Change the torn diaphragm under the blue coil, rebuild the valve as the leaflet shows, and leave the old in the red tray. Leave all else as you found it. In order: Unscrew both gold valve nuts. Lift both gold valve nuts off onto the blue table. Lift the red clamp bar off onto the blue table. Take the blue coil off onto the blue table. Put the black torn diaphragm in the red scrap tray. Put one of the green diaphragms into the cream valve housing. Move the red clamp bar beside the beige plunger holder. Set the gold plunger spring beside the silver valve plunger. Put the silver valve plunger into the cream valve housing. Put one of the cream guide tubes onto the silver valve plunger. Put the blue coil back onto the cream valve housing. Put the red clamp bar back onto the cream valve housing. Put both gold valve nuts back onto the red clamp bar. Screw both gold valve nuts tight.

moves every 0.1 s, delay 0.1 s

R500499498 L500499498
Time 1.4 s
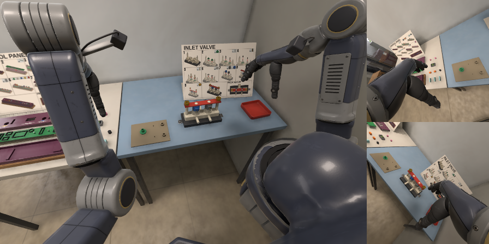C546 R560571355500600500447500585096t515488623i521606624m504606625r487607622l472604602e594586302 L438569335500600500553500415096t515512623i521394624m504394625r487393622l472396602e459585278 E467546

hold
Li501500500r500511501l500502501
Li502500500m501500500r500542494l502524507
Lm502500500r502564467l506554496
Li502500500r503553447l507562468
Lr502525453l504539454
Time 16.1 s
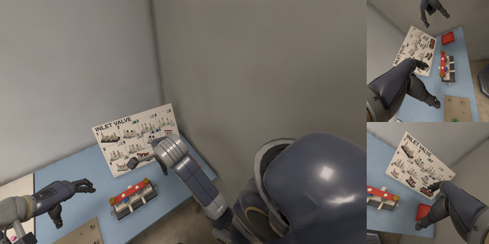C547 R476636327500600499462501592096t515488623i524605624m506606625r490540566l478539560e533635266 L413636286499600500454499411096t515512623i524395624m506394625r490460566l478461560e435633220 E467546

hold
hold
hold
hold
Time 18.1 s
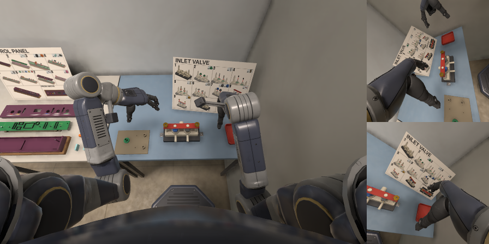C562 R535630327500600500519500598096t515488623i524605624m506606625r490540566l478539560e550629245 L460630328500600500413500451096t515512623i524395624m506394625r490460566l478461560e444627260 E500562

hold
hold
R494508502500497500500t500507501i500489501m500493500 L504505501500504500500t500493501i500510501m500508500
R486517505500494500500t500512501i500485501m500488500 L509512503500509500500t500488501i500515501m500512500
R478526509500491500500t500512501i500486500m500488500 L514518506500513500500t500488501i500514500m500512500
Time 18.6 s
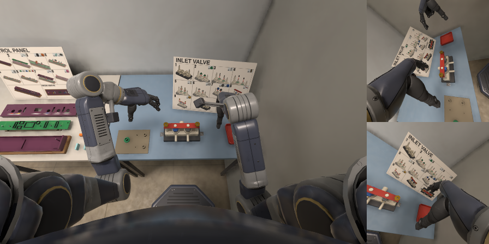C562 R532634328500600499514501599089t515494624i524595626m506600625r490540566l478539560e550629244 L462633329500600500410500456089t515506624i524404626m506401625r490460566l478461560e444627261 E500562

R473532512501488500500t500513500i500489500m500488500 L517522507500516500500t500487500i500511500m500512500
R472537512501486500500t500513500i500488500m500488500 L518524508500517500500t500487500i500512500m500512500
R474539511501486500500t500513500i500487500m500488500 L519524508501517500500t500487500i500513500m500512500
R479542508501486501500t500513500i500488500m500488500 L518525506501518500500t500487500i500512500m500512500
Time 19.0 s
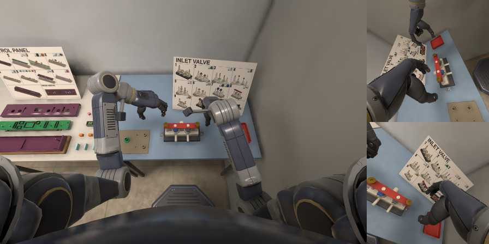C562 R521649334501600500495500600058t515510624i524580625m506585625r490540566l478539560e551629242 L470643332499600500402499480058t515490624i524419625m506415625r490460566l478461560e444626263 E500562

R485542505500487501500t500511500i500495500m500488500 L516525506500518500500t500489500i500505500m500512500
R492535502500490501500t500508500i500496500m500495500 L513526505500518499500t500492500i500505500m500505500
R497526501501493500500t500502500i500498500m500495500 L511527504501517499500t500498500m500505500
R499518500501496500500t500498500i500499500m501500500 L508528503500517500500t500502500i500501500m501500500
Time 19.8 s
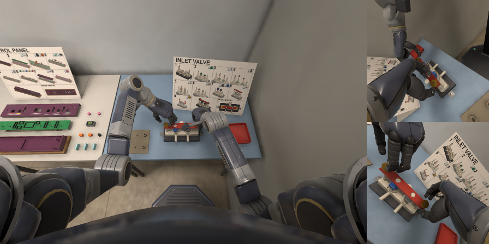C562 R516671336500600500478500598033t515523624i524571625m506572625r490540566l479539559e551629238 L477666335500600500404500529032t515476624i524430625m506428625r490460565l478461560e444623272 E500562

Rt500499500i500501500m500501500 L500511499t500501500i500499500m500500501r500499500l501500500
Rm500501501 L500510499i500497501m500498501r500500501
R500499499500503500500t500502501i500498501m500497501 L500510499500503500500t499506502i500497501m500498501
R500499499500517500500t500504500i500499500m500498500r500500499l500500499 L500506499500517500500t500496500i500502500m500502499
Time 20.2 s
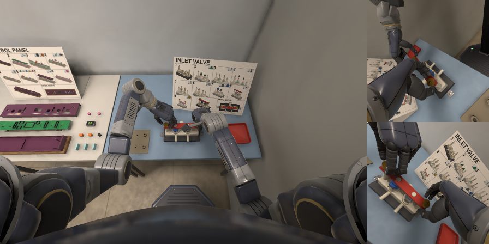C562 R516671336500600500480500598035t515522624i524572625m506572626r490540567l479539560e551629238 L477671335500600499405500531034t515477624i524428625m506428625r490460566l479461560e444623273 E500562

R500500499500532500500t500502500i500498500m500498500 L500501499501532500500t500499500i500502500m500502500
R500500500500540500500m500499500 L500499499501540500500t501493499i500503500m500504500r500500499l500500499
R500499500500545500500 L500499499500545500500t500502500i500500501m500500501r500500501l500499500
R500499500501549499500t500504500i500496500m500495500 L501499499500549500500t500497500i500504500m500504500l500499500
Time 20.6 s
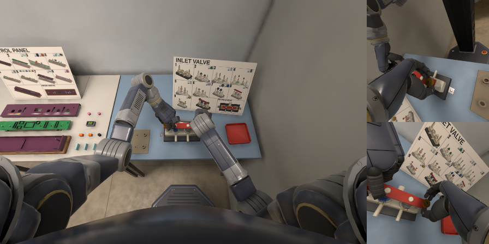C562 R516671336499600499535501594031t515524624i524570625m506570626r490540566l478539559e550629245 L477671335500600500437500578026t516473624i523431625m506432625r490460565l479461559e445616286 E500562

R500499499500552499500m500495500 L501499499500551500500t499503501i500505500m500505500r500500501l500500501
R500498499500549500500i500496500m500494500 L500499499500548500500i500506500
R500498499500530500500t500504500i500496500m500494500 L499499499500529500500i500505500m500505500
Rt500499500i500496500m500494500 L500499499i500505500m500505500
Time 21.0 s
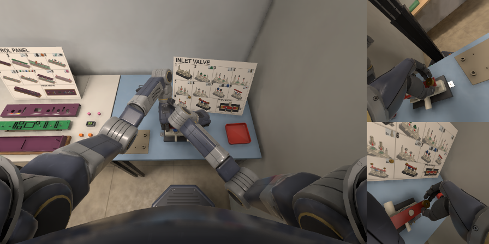C562 R516671336500600501584500554022t515528624i524566625m506564626r490540566l478539559e543627259 L477671335500600500496500600024t515476625i524437626m506437625r490460566l479461560e450608295 E500562

Ri500496500m500494500 Li500506500m500502500
Ri500496500m500499499 Lt500497499i500502499l500500499
Ri500496500 L500499499500500500500t501491498i499503498m500503498r500500498
Rt500501500i500500499m500497499 Lt501484496i499506497m500506497r500500497l501500497
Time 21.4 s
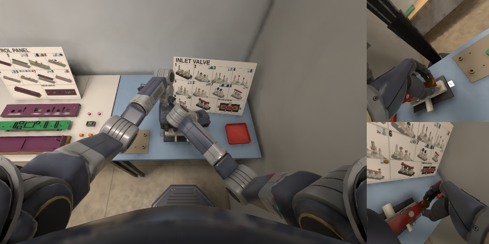C562 R516671336500600500585500553021t515526624i524562626m506562626r490540566l478539559e543627260 L477671335500600500497500600020t515474624i524439625m506438625r490460566l479461559e450608295 E500562

Rt501509498i499497499m500492498r500500499l501500499 Lt501482495i499508497m500507496r500500497
R499499499500488500500t501517495i499493497m500489496r500500497l501500497 L500499499500487500500t501486497m500506498r500500497l501499497
R499499498500466500500t502521493i498490497m499487494 L500499498500465500500m499507498r500500497l501500497
R500500498500452500500t501520494r500500497 L500499498501452500500m499508497r500500497
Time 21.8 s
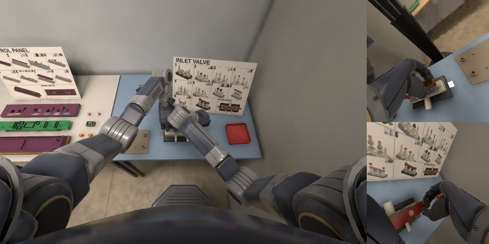C562 R516671336500600499563500578016t517529624i523560625m506560626r490540563l479539557e546628254 L477671335500600500464500593017t514471624i524440625m506438625r490460562l479461556e448611292 E500562

R500499498500449500500t500517495i499493498m499488495r500500497l501501498 L500499498500449500500t502486496i498508498r500500497l500500498
R500499498500451500500t499519494i499491497m500488495l501501498 L500499499500451500500t502485496m500509496r500500497l500500498
R500500498501455501500r500500497l501501498 L500499499500455500500t503484495l500500498
R500500498501458501500r500501497l500500498 L500499499500459500500t503483495i498509497r500499498l500499498
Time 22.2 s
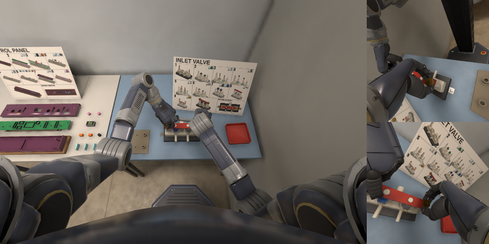C562 R516671336500600499505501600016t517530624i524560625m506561626r490540560l479540555e551629240 L477671335500600500415500553016t514471624i524440625m506439625r491460559l479461553e444620279 E500562

R500500498500459500500l500500498 L500499499500460500500m499510496
R501500498500459500500 L500500499500460500500r499499498l500499499
R501499498500459501500t498518494m499487494r500501498l500501498 L499500499500459500500t503482495r499499499l500499499
R501500499500456501500 L499499499500456501500
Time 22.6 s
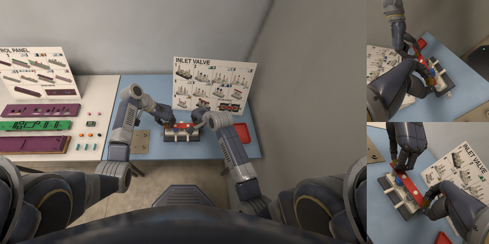C562 R516671336500600500439500579016t517530624i524560625m506561626r490541557l479541552e551629241 L477671335500600499401500486016t515470624i524440625m506438625r490459557l478459552e445627263 E500562

R501500499500452500500 L500500499500453501500
R501499499500451500500r500501499l500501499 L500500499501452500500t503482494i498511496m500511495r500498499l500499499
R501499499499451500500 L499500499501452500500
R501499499499453500500 L499500498500454500500
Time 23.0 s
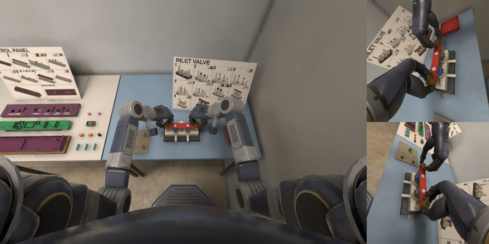C562 R516671336500600501404500527016t517530624i524560625m505561626r490542556l478542551e551628257 L477671336500600500429500430016t515470624i524440625m506438625r490457556l478458551e445629244 E500562

R501499499499456501500 L499500498500457501500
R501499499499458500500 L500500498500459501500
R501499499499459500500 L500500498500459501500
R501499500499459500500t497518494r499501499 L500500498499460501500
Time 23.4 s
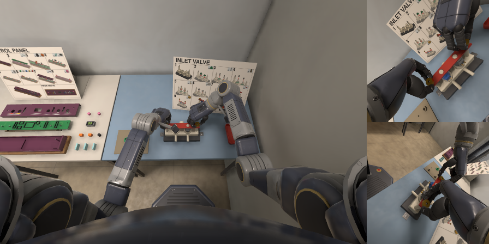C562 R516671336500600500407500464015t517530624i524560625m505560626r490542556l478542551e552622274 L477671336501600500485500401016t516470624i524439625m506438625r490457556l478458551e443629238 E500562

R501499500500459499500 L500500498499459501500t501483494
R500499499500456499500 L500500498500455501500
R500499500500452500500 L500500498500452501500
R500499500499448500500 L500500498499449501500
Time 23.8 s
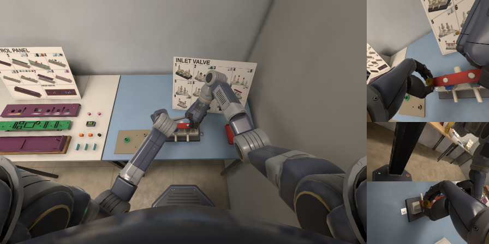C562 R516671336499600500458500409015t516530624i524560625m505561626r490543556l478542551e550612290 L477671336501600501558500418016t515470624i524440625m506438625r490457556l478458551e445629247 E500562

R500499500500448499500t497515495i499492497m500489495 L500500498499448501500t501485496i498509497m499509496
R500498500500465499500t499506498i499497499m500495498 L500499498499464501500t500494499i499504499m500504499
R500498500500488499500t500499500i500501500m500501500 L500499498499488501500t500501500i500499500m500499500
R500499499500516500500t500498500i500502500m500501500 L500500497499517500500t500501500i500498500m500498500
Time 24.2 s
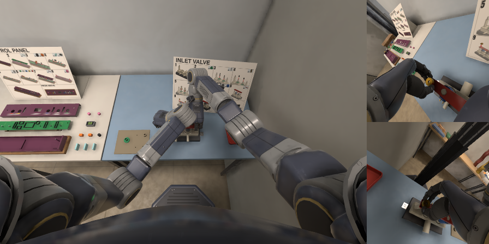C562 R516671335500600500498500400017t516529624i524562625m505562626r490543556l478542551e544605296 L477671335500600500586500449018t515471624i524439626m506438626r490457556l478458551e452627259 E500562

R500499499500540500500t500497500i500502500m500502500 L500500498499541500500t500502500i500497500m500497500
R500499499500552499500t500496500i500503500m500503499 L500500498500552500500t500503500i500496500m500496500
R500499499500553500500t500495500i499506500m500508499r500499504l500499503 L500499498501554500500t500505500i500493500m500494500r500502503l500502503
R501499499500549500500t499497500i499506500m500506499r500499503 L500499499501550500500t500503500i500493499m500495500r500503504l500501503
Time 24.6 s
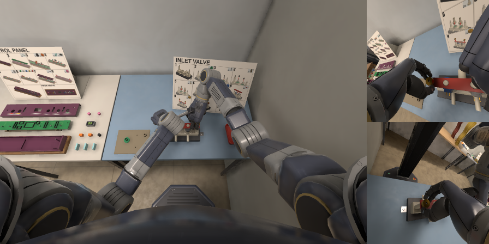C562 R516671336500600500435500424025t516525624i524566625m505566625r490543556l478542551e551614286 L477671335500600499534499406026t515474624i524433626m506433625r490458556l478458551e444629244 E500562

R501499499500544500500i500504500m501504500r500498507l501498506 L500499500501545500500i500495499r500502506l501502506
R500500499500541500500r500499504l500499503 L500499500501542499500i500499500l500500504
R500500499500540500500l500500503 L499498500501541499500i500501500
R500500498500539500500t500500501r500500502l500500502 L499498500502541499500r500500502l500500502
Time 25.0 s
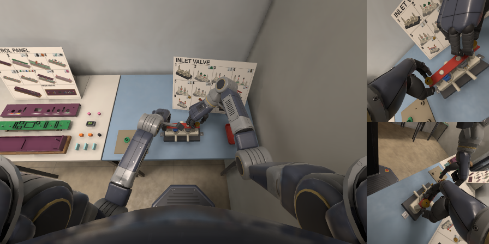C562 R516671336500600500402500479031t515524624i524570625m506570625r490541562l478540556e552623271 L477671335500600498470498405031t515476624i524429625m506430626r490460562l478460557e443629238 E500562

R500500498500541500500r500500502 L499498501502542499500i500501500r500500502
R500500499500544500500r500500502 L499499500501544500500r500500502
R500499499500546500500r500500502l501500501 L500499500500547500500r500500502l501500501
R500500499500548500500 L500499500500549500500r500500502
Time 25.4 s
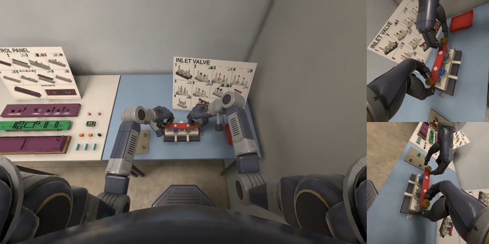C562 R517671336500600499410500544031t515524625i524570625m506570625r490541564l478540558e551628253 L477671336499600500417499444031t515476624i524430625m506430626r490460565l478460558e445629248 E500562

R499500499500548500500 L500499500500549500500
R499499498501546500500r500499501l500499501 L500499499500547500500l500501501
R499500498501542499500 L499499499500543500500
R499500499500540499500 L499499499500541500500
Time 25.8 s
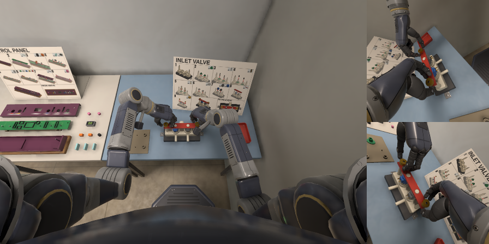C562 R517671336500600500459500591031t515524625i524570625m506570625r490540566l478539559e551629239 L477671336500600500401500510031t515476624i524430625m506430626r490460566l479461559e444625267 E500562

R499500499500540500500 L500500499500540500500
R499500499500541500500 L500500499500540500500
R499500499500543500500 L500499499500542500500
R499499500500546499500 L500499499500545500500
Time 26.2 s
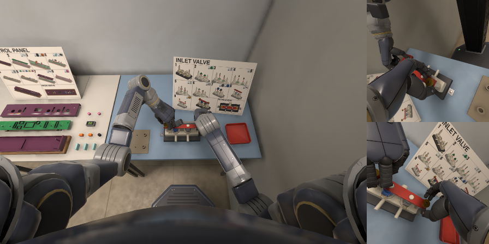C562 R516671336499600500520500598031t515524625i524570625m506570625r490540566l478539559e551629242 L477671335500600500426500567031t515476624i524430625m506430626r490460566l478461559e444618283 E500562

R500500500500549499500t500506500i500496500m500495500 L500499499500549500500t500496500i500505500m500505500
R500500499500552500500 L500499500500552500500
R500499499499548500500t500506500m500495500 L500499500500546500500t500496500i500505500m500505500
R500498499499528499500t500503500i500496501m500495500 L501499499500526500500t500496500i500505500m500506500
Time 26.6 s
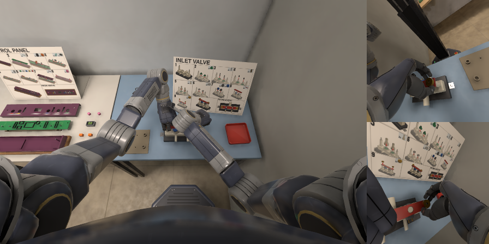C562 R516671336499600501581500559023t515528625i524566625m506565625r490540566l478539559e544627258 L477671335500600500490500599023t515473624i524435625m506435626r490460566l478461559e449609295 E500562

R500499498t500500499i500496501m500495500 L501499498500508500500i500505500m500505500
Ri500495500m500495500 Lt499502500i500505500m500506500
Ri500493499m500500499 Lt500498500i500501500m500502499
Ri500493499 L500500499t501488497i499504498m500504497r500500498l501500499
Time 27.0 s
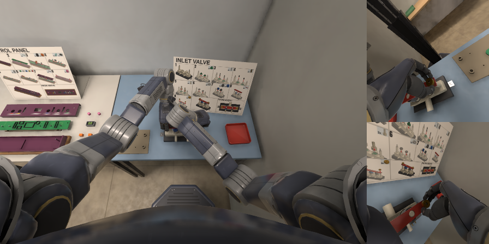C562 R516671336500600501585499553020t515528624i524562626m507563626r490540566l478539559e543627260 L477671335500600500497500600020t515474625i524438626m506439626r490460566l478461559e450608295 E500562

Rt500506499i499496499m500495498 Lt502479494i498506497m500507496r500500497l501500497
R500500499500484500500t501514497i498494498m499491498r500500497l501501498 L500500499500484500500t502477492i498509497m500509496
R500500498500461500500t501513497m499492498 L500499498500461500500i498510497m499510496r500500497
R500499498500450500500t501515496i499494497r500500497l501501497 L500499497500450500500t502480493m499510496r500500497l501500498
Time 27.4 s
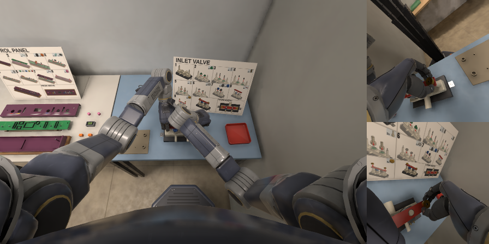C562 R516671335500600500567500574016t516529624i524560626m506561625r490540564l479540558e547628253 L477671335500600500469500595016t515470624i524438625m506439625r490460563l479461557e447611292 E500562

R500500498500449500500t500517495i499493497m500493497r500500497 L500499497500449500500l501499498
R500500498500452500500t500518494i498491496m500491496r500500497l501500498 L500499498500452500500t503479493r500500497l500499498
R500500498500455501500t500520493i498490496m500490495r500500497l500500498 L500499498500456500500l500500498
R501500498501458501500m500489495r500500497l500500498 L500499498500458500500r500499497l500500498
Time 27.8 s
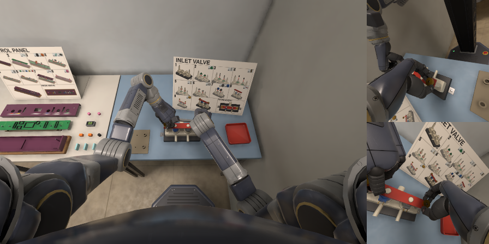C562 R516671336500600499493501600015t516530624i524560625m506561625r490540560l479540555e552629240 L477671335500600500410500544016t514470624i523439625m506439625r490460559l479460554e444620278 E500562

R501499498501459500500t499519494i498490497l500500498 L500499498500459500500
R501499498501459500500r500501497l500501498 L500499498500460500500
R501499499500458501500 L500499498500459500500r500499498l500499498
R501500499500455501500 L500499498500455501500
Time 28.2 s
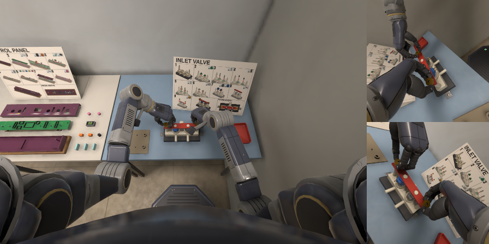C562 R516671336500600500443501582015t516530624i524560625m506562625r490540558l478541553e551629241 L477671335500600499400500491016t514470624i523438625m506439625r490459558l479460552e444627262 E500562

R501500499500452501500r500501499l500501498 L500499498500452501500
R501499499500451500500 L500500498501451501500r499499499l500499499
R501499500500451500500 L500500498501452501500
R501499500500453501500t498519494r500501499 L500499498501455500500
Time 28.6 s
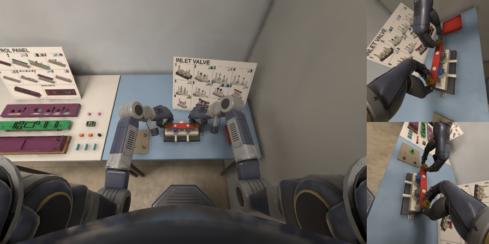C562 R516671336501600500403500523015t516530624i524560625m506561625r490541557l478542551e551627258 L477671336500600499432499427016t515469624i523438625m506439625r490458556l478458551e445629244 E500562

R501499500500457501500 L500500498500457500500
R501499500500459500500 L501500498500459501500
R501499500499459500500 L501500498500460501500
R500499500499459500500 L501500498500460501500
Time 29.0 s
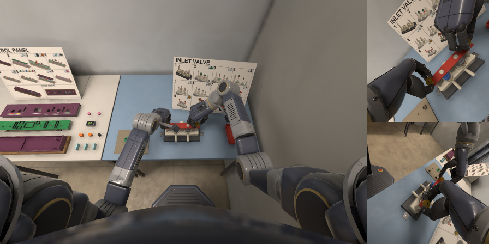C562 R516671336500600500411500454015t516530624i524560625m506562625r490542556l478542551e553621275 L477671336501600499495499400016t515469624i523437625m506439625r490458556l478458551e443629238 E500562

R500499500500458500500 L501500498500458501500i498512496r500499500
R500499500500454500500 L500499498500454501500
R500499500500451500500 L500500499500451501500
R500499500500448500500t497519494i499491497r499501500 L500500499500449501500
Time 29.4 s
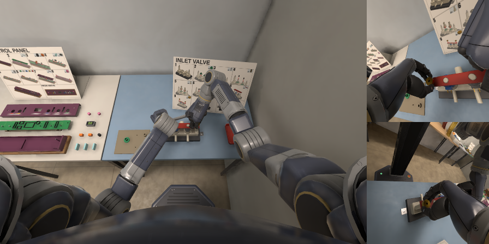C562 R516671336500600500453500412015t516530624i524560625m506562625r490542556l478542551e549611291 L477671336501600500553499415016t515469624i523438625m506439625r490457556l478458551e445629249 E500562

R499499500500450500500t498515496i499493498m500492497 L500499499500450501500t502485495i499509497m500507497
R499499500500469499500t499505499i500498499m500497499r500501500 L500499499500469501500t501495499i500503499m500502499
R499499500500493499500t501499500i499501500m500501500r501499500 L500499499499494500500t500501500i500499500m500499500
R499499499500521500500t501497500i499502500m500501500 L500499499499522499500t500502500i500497500m500498500
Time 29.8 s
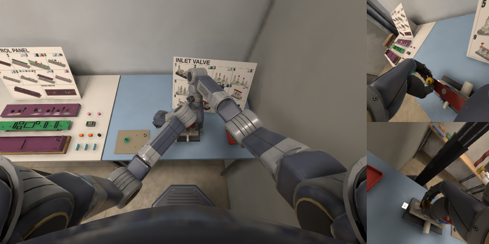C562 R516671336500600500496500400017t516530624i524561626m506563626r490543556l478542551e544605296 L477671335500600500585500447018t515471624i524437625m506438625r490457556l478458551e451627259 E500562

R500499499500543500500t500496500i499503500m500502500 L500500499500544500500t500503500i499496500m500497500
R500499499500552500500t500496500i500503500m500503500 L500499498501552500500t500504500i500496500m500496500
R500499499500552500500t499496500i500507499m500506499r499500503l500498504 L501499498501552500500t500505500i500495500m500492500r500502503l500501504
R501500498500548500500r499499504l500499503 L501499499501548500500t500503500m500494500r500502506l500501503
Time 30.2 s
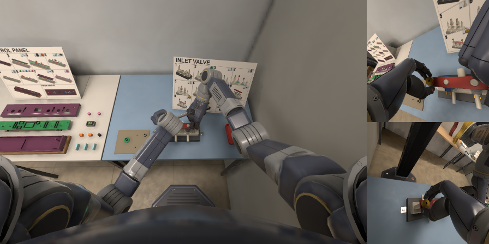C562 R516671336500600500432500427026t516525624i524566626m506567626r491542557l478541551e551615286 L477671335500600499530499405027t515475624i523432625m506434625r490458556l478459551e444629243 E500562

R501500499500543500500i500504500m500503500r500499507l501498506 L500499500501544500500r500501504l501502506
R500500499500541500500r500499505 L499499500500542499500r500500503l500501503
R500500499500540500500r500500504l500500503 L499499500500541499500r500500502
R500500499500540500500r500500502l500500502 L500498500501540499500l500500502
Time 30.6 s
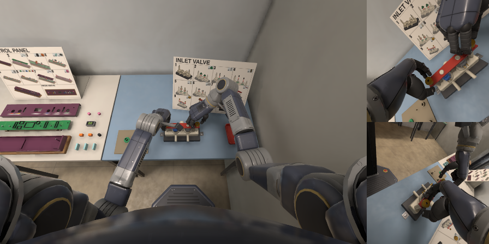C562 R516671336500600499402500482031t515524624i524570625m506570625r490540563l479539557e552624270 L477671335499600498467498406031t515476624i523430625m506430625r490459562l478460556e443629239 E500562

R500499499500541500500r500500502l500500502 L500498500501542499500m501501500r500500502
R500499498500544499500r500500502 L500499499501545500500r500500502
R499500498500547499500 L500499500501547500500r500500502l501500502
R499500499501548500500 L499500500500549499500r500500502
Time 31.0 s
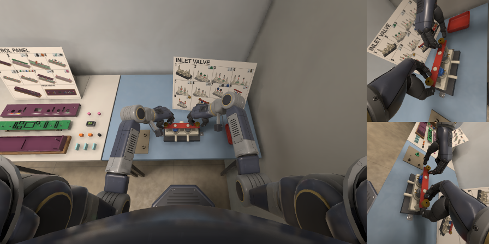C562 R516671336500600499412500547031t515524624i524570625m506570625r490540566l478539559e551629252 L477671336499600500416499446031t515476624i523430625m507430625r490459564l478460558e445629249 E500562

R500500499501548500500 L499499500500549499500
R499500499500545500500 L500499499500546500500r500501501
R499500499500542500500 L500499499500543500500r500501501
R499500498500541499500 L500500499500541500500
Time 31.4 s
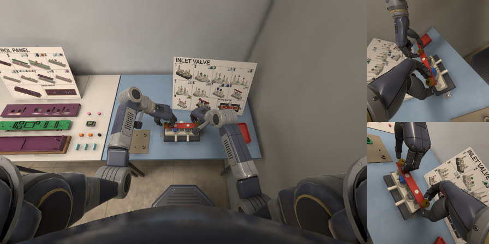C562 R517671336500600499462500592031t515524624i524570626m506570625r490540566l478539559e551629239 L477671336500600500401500514031t515476624i523430625m507431625r490460566l479460559e444625268 E500562

R499500499500540499500 L500500499500540501500
R499500499500540500500 L500499499500540501500
R500500499500543500500 L500499499500543500500
R500500499500547499500 L500499499500546500500
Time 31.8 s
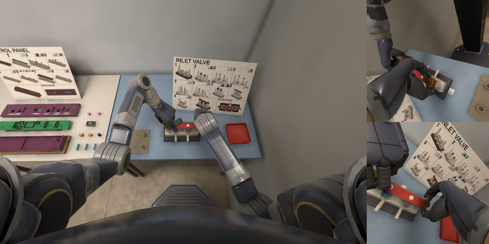C562 R516671336499600500523501597031t515524624i524570625m506570625r490540566l478539559e551629242 L477671335500600500428500569031t515476624i523430625m507431625r490460566l479460559e444618284 E500562

R500499500500550499500t500505500i500495500m500495500 L500499499500549500500t500496500i500505500m500505500
R500499500500553500500 L500500499500552500500
R500499499500544499500i500494500m500494500 L500499500500543500500t500496500i500505500m500505500
R500499498499523499500t500504500i500494500m500494500 L500499499500522500500t500496500i500505500m500505500
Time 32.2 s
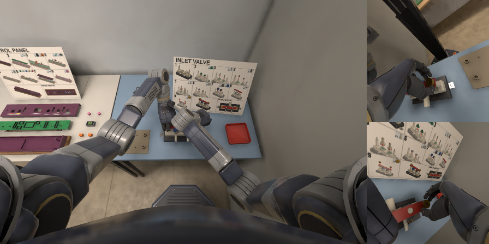C562 R516671336500600501582499558023t515527624i524565626m506565626r490540566l478539559e544627258 L477671335500600500491500600023t515473624i523435625m507435625r490460566l479460559e449608295 E500562

R500499498499507500500t500499500i500494500m500494500 L500499498t500496500i500505500m500505500
Ri500494500m500497500 Li500505500m499500500
Rt500503499i500498499m500497499 Lt500498499i500502499m499502499
Rt501512497i499494498m500494497r500500498l501500499 Lt501489497i499504498m499505497r500500498l500500499
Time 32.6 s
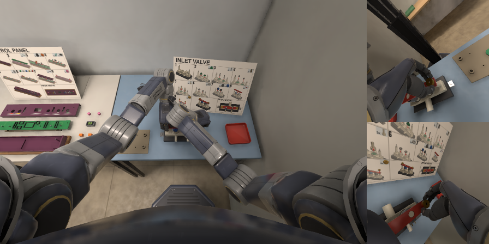C562 R516671336500600501585500552019t515527624i524561626m506562626r490540566l478539559e543627260 L477671335500600500497500600019t515472625i524438626m506437626r490460566l479460559e449608295 E500562

Rt502520494i498491496m499491495r500500497l501500497 L500500499500500500500t501484495i499506497m500508496r500500497l500500497
Rt501516496i498492497m499492496 L501499499t501487497m500506498l501500497
Rt501514496r500500497 L502499499t501486496i499507498m500506498r500500497
Rm500493497r500500497l501500498 Lr500500497l501499498
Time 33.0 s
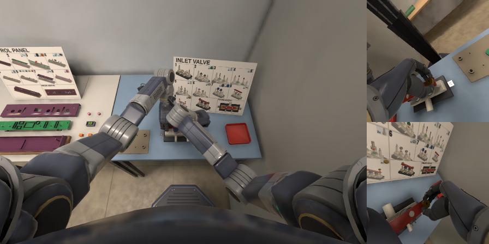C562 R516671336500600500585500553016t515530624i524561625m506561625r490540562l479539556e543627260 L477671335500600500497500600016t516470624i524438625m506439625r490460562l479460556e450608295 E500562

Rl501501498 Lt501485495m500507497l500500498
Rr500500497l500500498 Lt501483495i498508498m500508497r500500497l500500498
R500499499500497500500l500500498 L501499498500497500500t501481494i498510497m500509497l500500498
R500499499500479500500 L501499498500479500500r500499497l500499498
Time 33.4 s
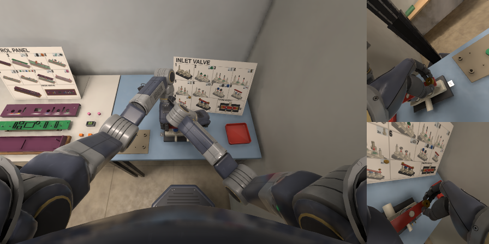C562 R516671336500600500584500554016t515530624i524561625m506561625r490540560l479540554e543627259 L477671335500600500495500600016t516470624i524438625m506439625r490460560l479460554e450608295 E500562

R500500499500458500500r500501497l500501498 L501499498500458500500l500499498
R500499498500449500500 L501499498501449500500m499509496r500499498l500499498
R500499498500450501500t502516495i498492497m500492497 L501499499501449500500
R500500498501453501500t501518495i498490497r499501499l500501499 L501499499500453499500
